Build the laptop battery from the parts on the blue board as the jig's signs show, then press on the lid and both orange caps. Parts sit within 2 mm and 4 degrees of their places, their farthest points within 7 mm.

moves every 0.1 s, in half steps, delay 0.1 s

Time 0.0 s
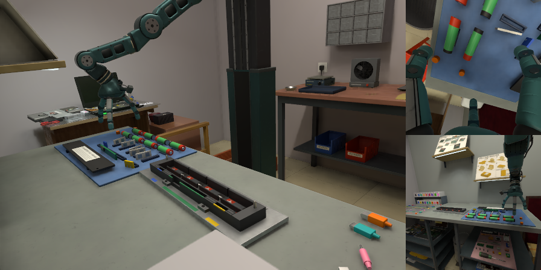C517 R413560517500600500416500446148t500416653i573542653m427542653e451477538

hold
R492488497500502500500t500506500i495497500m505497500
R479472490500506500500t500512500i490494500m510494500
R466460483497510506500t500511500i490494500m510494500
R454456479493516511500t500509500i491495500m509495500
R448456479488518515500t500506500i491495500m509495500
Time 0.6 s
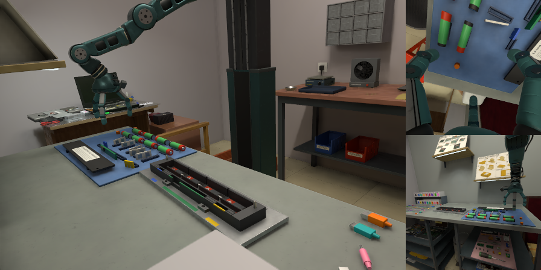C517 R408553515497600499413497451128t500428653i562536653m438536653e447469536

R438450474486522521500t500505500i491495500m509495500
R419446470481530526500t500505500i491495500m509495500
R412450473477534526500t500507500i491495500m509495500
R423464482480536518500t500508500i491495500m509495500
R437476490483534512500t500508500i490494500m510494500e465426509
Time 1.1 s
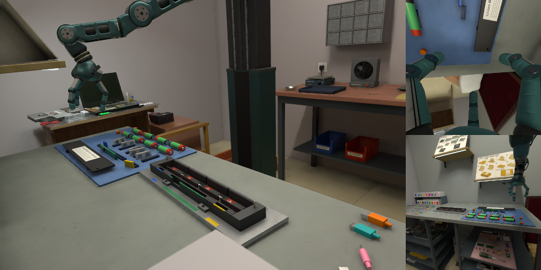C517 R387540508475596487407472478101t500437653i549529653m451529653e444465539

R448482499483536510500t500508500i490494500m510494500e477460514
R463492512481540504500t500508500i490494500m510494500e499528530
R478496522482544500500t500508500i490494500m510494500
R498502536485546492500t500509500i489494500m511494500
R517504548487546487500t500512500i489494500m511494500
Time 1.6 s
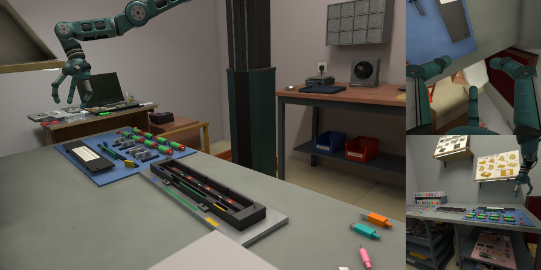C517 R376536510464592484407468520070t500450653i535520653m465520653e440464545

R534506558490548483500t500512500i489493500m511493500
R552508565492552479500t500513500i489493500m511493500
R563508571492554479500t500513499i488493499m512493499
R571510573492556481500t500513499i494497499m506497499
R571510571494556483500t500513500i495497500m505497500
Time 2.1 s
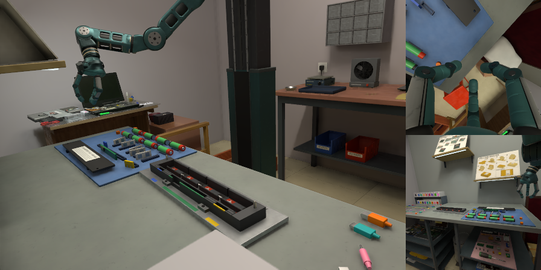C517 R389538528475596490425487564032t500469653i518511653m482511653e452487558

R571510569494556481500t500511500
R566508567498558478500t500504498i491495496m509495496
R558508562503558472500t500502500i499499500m501499500
R549506555505556472500t500502500
R541506550504554480500t500502501
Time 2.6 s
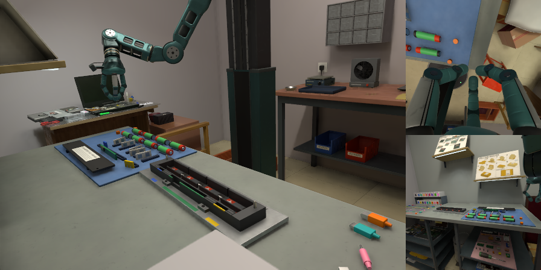C517 R409541548495600498473500596017t500481652i513508652m487508652e470503570

R530504541501546490500
R519502528501530494500
R509502515500516496500
hold
R500500500502502500500
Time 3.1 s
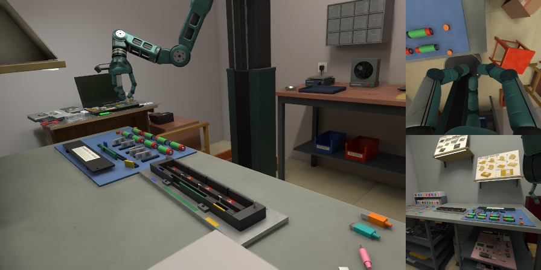C517 R414542554500600499498501600018t500482652i515508653m485508653e476506573

hold
R500500498
B500500502
B500500507
B500500515
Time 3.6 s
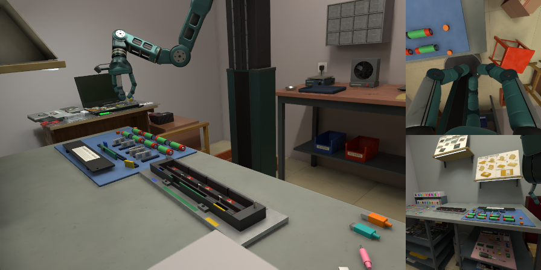C517 R414542553500600500498500600018t500482652i515508653m485508653e476506572

B500500523
B500500531
B500500538
B500500545
R500500498 B500500551
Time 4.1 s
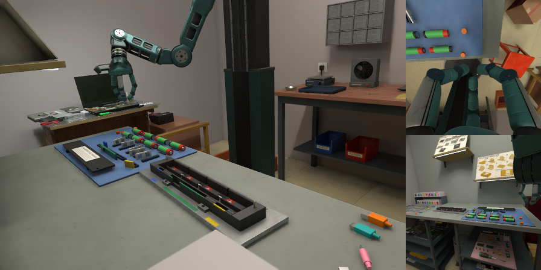C517 R419542539500600500485500599018t500482652i515508653m485508653e478506565

B500500556
B500500561
B500500567
R502500500 B500500571
B500500574
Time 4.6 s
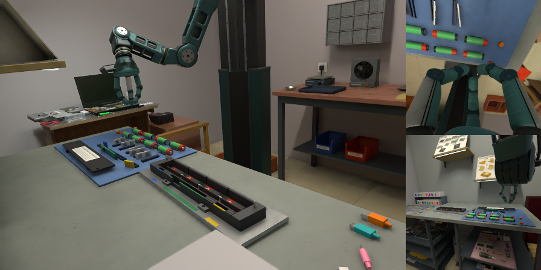C517 R433542513500600500462500592018t500482652i515508653m485508653e484506553

B500500577
B500500580
B500500582
B500500583
B500500582
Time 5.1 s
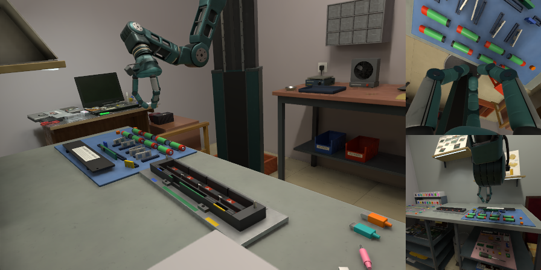C517 R457542489500600500438500579018t500482652i515508653m485508653e493506543

B500500581
B500500580
B500500578
B500500575
B500500571
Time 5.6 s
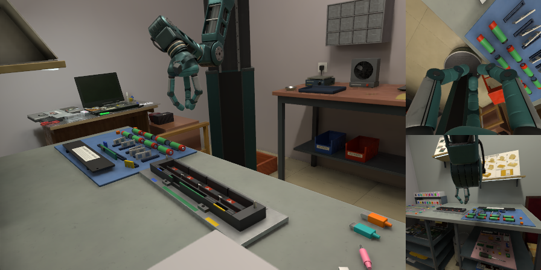C517 R489542472500600500417500556018t500482652i515508653m485508653e507506534

B500500567
B500500562
B500500556
B500500550
B500500543
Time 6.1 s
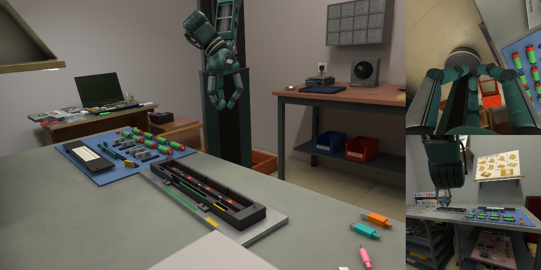C517 R517542465500600500406500535018t500482652i515508653m485508653e520506530

B500500537
B500500530
R498500500 B500500522
B500500514
B500500507
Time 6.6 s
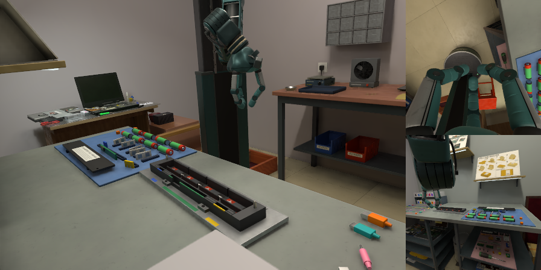C517 R531542464500600500403500523018t500482652i515508653m485508653e528506529

B504500502
B513500500
R500500498 B525500499
B536500500
B546500500
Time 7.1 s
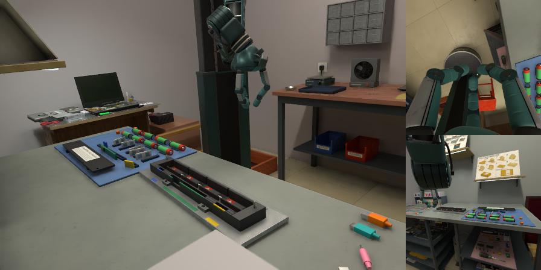C517 R534541456500600499403500523018t500482652i515508653m485508653e532506519

B554500500
B559500500
B562500501
B564500501
B563500501
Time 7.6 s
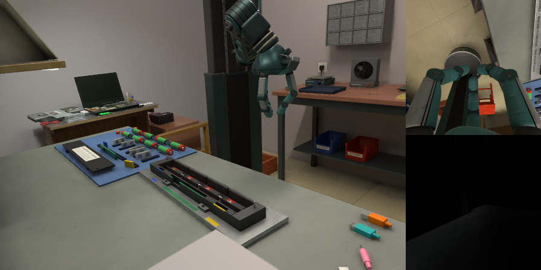C517 R546541424500600500403500522018t500482652i515508653m485508653e542506489

B560500501
B555500501
B547500500
B538500500
B528500500
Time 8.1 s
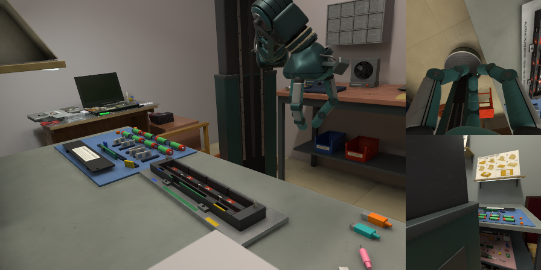C517 R555542398500600501403500522018t500482652i515508653m485508653e551506465

B516500500
B506500499
B500500494
B499500485
B500500474
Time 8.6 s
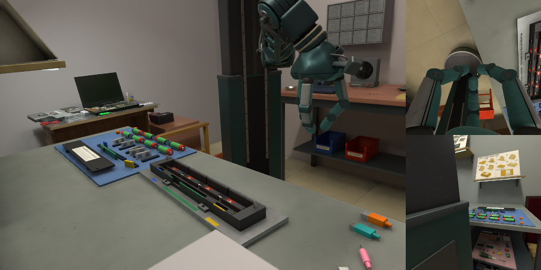C517 R555542393500600500403500523018t500482652i515508653m485508653e553506458

R498502498 B500500465
B500500457
R498500498 B500500450
B500500443
B500500436
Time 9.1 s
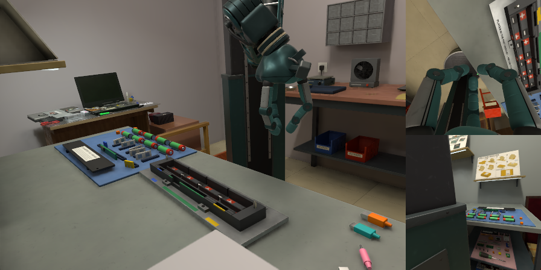C517 R534542395500600500409500540018t500482652i515508653m485508653e543506459

B500500431
B500500427
B500500424
R498500500 B500500421
B500500420
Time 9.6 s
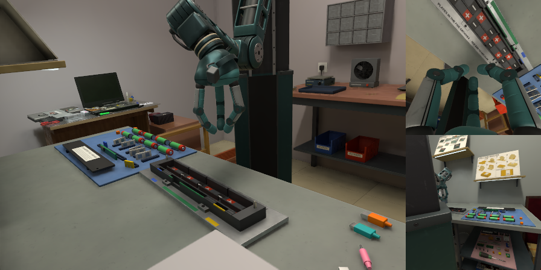C517 R501542406500600500424500565018t500482652i515508653m485508653e528506465

R500500502 B500500420
B500500421
B500500423
B500500427
B500500432
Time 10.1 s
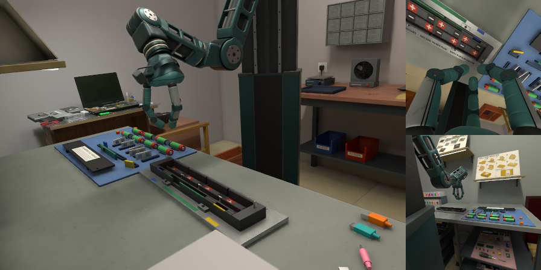C517 R474542425500600500444500583018t500482652i515508653m485508653e517506473

B500500438
B500500444
B500500451
R502500498 B500500459
B500500468
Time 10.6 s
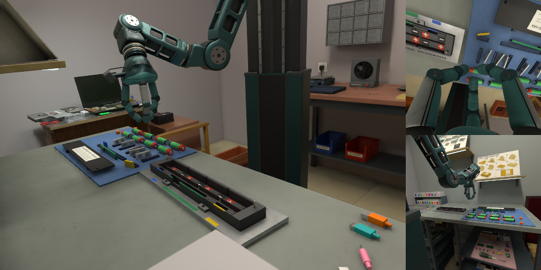C517 R457542444500600500463500593018t500482652i515508653m485508653e509506482

B500500476
B500500486
R502500498
hold
hold
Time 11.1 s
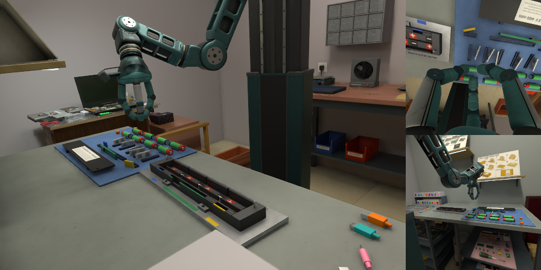C517 R453542450500600500469500595018t500482652i515508653m485508653e507506486

hold
hold
R498500500
R492504499498496502500
R482512498497490506500
R464526494495486514500
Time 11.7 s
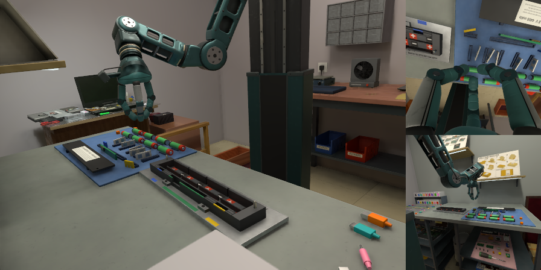C517 R452542450499600499467500594018t500482652i515508653m485508653e506506486

R454540493492482517500
R475550506497482506500
R504552519507482493500
R518548520507488487500
R519540514505494488500
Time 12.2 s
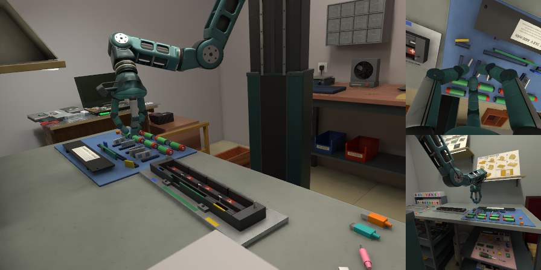C517 R447555451496600498452500588018t500482652i515508653m485508653e504505486

R511522507
hold
hold
R500514500
R500530498
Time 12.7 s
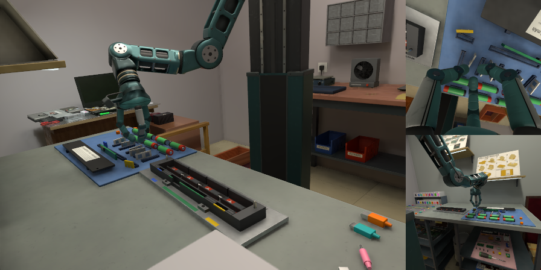C517 R449559453500600500451500587018t500482652i515509653m485508653e504505486

R498538498
R498538498
R500530500
R500520500
R500512500
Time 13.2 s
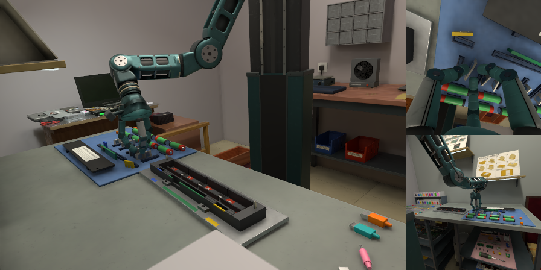C517 R449568452500600500451500587018t500482652i515509653m485508653e503504486

R500506500
hold
hold
R498500498t500503500i497498500m503498500
R498502498t500505500i495497500m505497500
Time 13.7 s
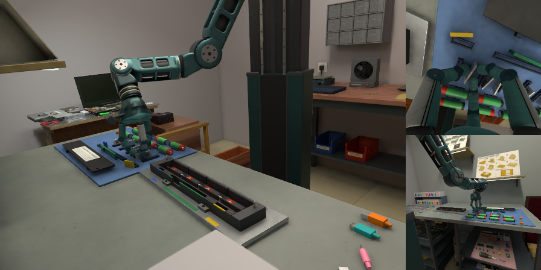C517 R449570452500600500451500587017t500483652i514508653m486508653e503504486

R500502500t500505500
Rt500505500i495497499m505497499
Rt500505500i495497499m505497499
Rt500500499i495497500m505497500
Rt500499500i495497500m500500499
